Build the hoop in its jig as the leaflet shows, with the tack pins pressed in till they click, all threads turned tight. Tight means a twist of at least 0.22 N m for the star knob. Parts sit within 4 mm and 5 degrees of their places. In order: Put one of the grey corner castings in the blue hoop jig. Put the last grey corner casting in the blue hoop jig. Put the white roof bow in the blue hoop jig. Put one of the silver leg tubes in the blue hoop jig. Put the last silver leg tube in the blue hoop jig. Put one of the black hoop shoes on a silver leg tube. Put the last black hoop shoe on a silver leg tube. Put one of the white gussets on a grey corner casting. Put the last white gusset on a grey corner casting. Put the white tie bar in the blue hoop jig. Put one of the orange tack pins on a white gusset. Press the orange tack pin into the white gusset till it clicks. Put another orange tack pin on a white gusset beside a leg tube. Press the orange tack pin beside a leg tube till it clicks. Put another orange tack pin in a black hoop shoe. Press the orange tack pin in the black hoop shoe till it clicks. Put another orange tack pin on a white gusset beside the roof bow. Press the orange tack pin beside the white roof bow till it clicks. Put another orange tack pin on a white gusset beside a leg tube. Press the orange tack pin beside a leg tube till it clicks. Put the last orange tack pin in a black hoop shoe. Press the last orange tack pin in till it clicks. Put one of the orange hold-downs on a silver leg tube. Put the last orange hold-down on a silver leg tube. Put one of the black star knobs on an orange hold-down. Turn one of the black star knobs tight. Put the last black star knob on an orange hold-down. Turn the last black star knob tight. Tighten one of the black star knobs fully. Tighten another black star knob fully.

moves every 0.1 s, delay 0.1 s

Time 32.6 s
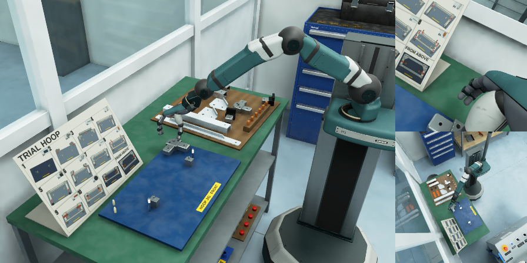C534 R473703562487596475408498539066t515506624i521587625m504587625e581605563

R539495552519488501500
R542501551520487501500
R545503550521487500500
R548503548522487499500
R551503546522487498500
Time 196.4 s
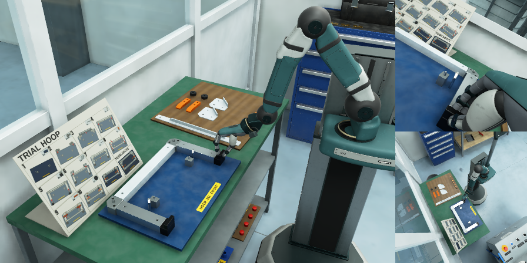C534 R522714539475595481412486545006t516536624i522557625m505557624e588585535

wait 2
Rt501516494i499489495m500496498
Rt501500500i500499500m500499500
Rt500498500i500502500m500502500
R500501501500500499500t500496500i500504500m500504500
Rt499496500i500504500m500504500
R500500500500500500500i500503500m500503500
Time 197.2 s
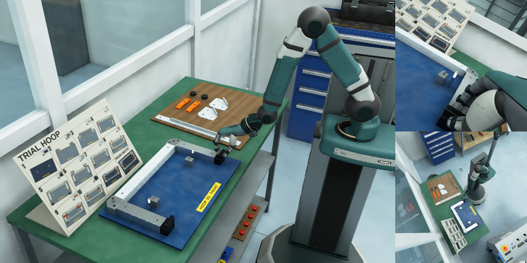C534 R522714540476595482412486545011t516533624i522560625m505559625e588585535

Rm500501500
Rm500501500
R500496500
R500488500
R497478498501499500500i499501500
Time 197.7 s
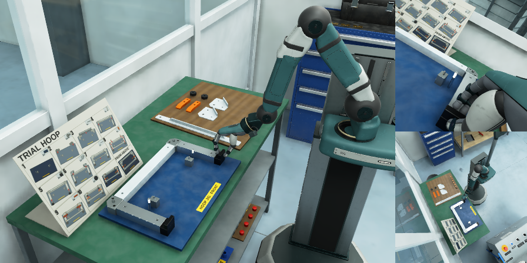C534 R522713540476595482412486545017t516530624i522562625m505563625e588585535

R491471495502497499500
R478474488503493498500
R463484480506488496500
R453494472507485495500
R450500467508484496500
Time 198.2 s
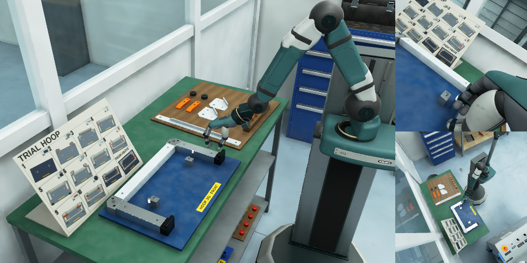C534 R509702532483598486405488529018t516530624i521563625m505563625e593581531

R452502465508483497500
R454502463508483497500
R455502460507484497500
R456502458507484497500
R458502456507484497500
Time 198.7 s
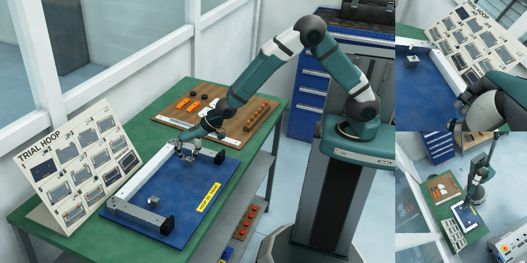C534 R488703515491600495400492501018t516530624i521563625m505563625e583588525

R460502455507484498500
R462503453507485498500
R464503452507485498500
R468503455506486499500
R475502462505488500500
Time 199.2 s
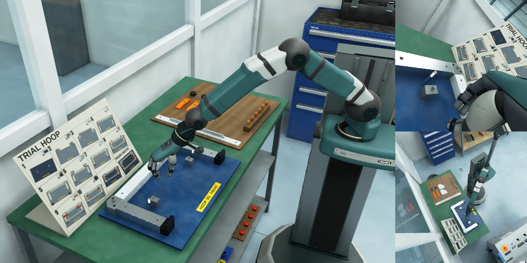C534 R467705490497600507404499471018t516530624i521563625m505563625e569606513

R484501474503492500500
R493500487
hold
hold
hold
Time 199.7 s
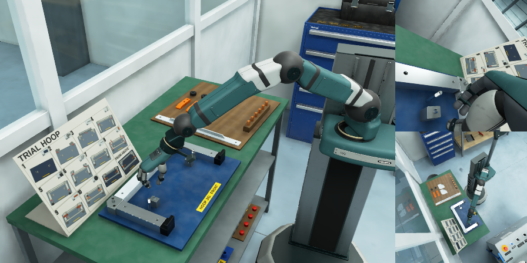C534 R463705483496599510407500464018t516530624i521563625m505563625e566611510

B496500495
B484500483
B470501468
R501499504 B463501459
B468501464
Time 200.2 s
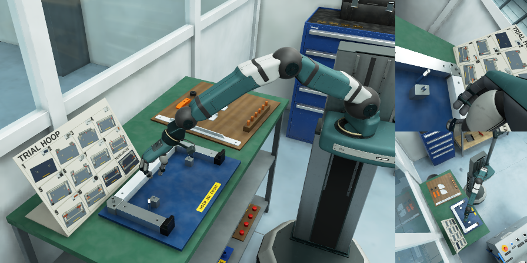C534 R463705506497599510404500471018t515530624i521563625m505563625e568611525

B482501480
B493500494
R499501497 B492500502
B484500503
B476500501
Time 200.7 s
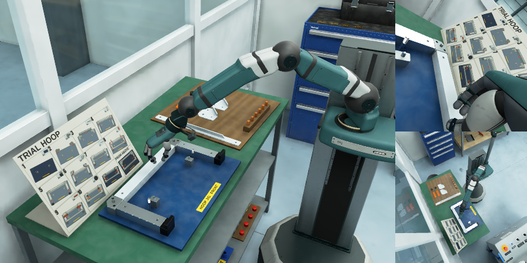C534 R464705517497599510403500474018t515530624i521563625m505563625e570611533

B469500500
B462500500
B455500500
B449500500
B444500500
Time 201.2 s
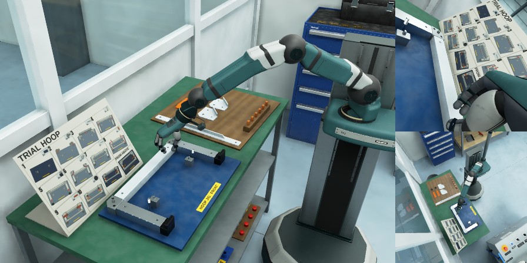C534 R474705537497599510404500474018t515530624i521563625m505563625e580611553

B440500500
B436500500
B432500500
B428500501
B426500501
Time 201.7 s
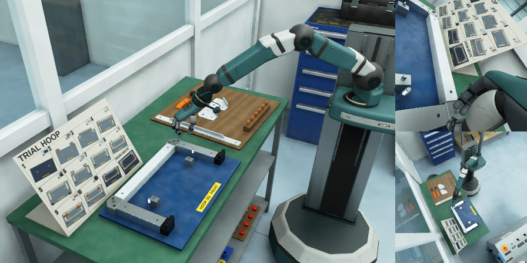C534 R489705568497599510404500474018t515530624i521563625m505563625e594611584

B425500501
B425500501
B425500501
B425500501
B427500501
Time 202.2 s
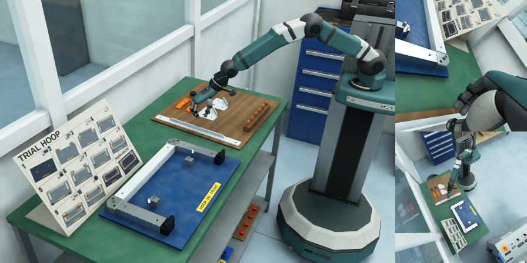C534 R506705602497599510404500473018t515530624i521563625m505563625e611611619

B430500502
B433500501
B436500501
B440500501
B446500501
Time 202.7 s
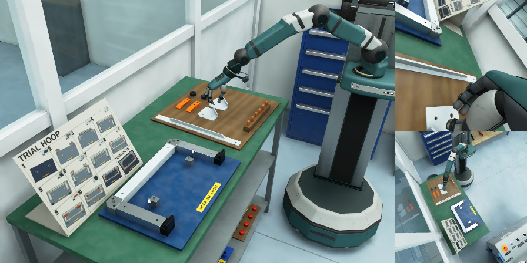C534 R521705633497599510404500473018t515530624i521563625m505563625e626611650

B451500501
B458500500
B464500500
B471500500
B477500501
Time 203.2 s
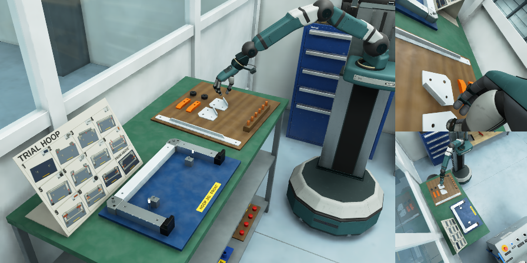C534 R530705652497599510404500473018t515530624i521563625m505563625e635611669

B485500501
B493500500
hold
hold
hold
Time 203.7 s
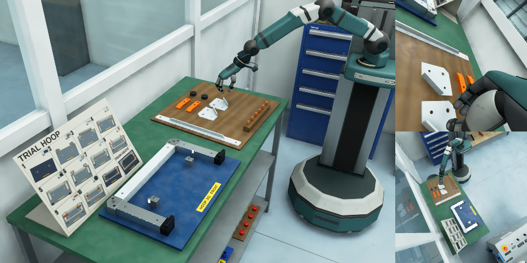C534 R531705655497599510404500473018t515530624i521563625m505563625e637611672

hold
R501505504t500501500
R502511508500501500500t500507498i500496499m500499500
R503517511t500503500i500497500m500498500
R503522511501501500500t500507498i500495499
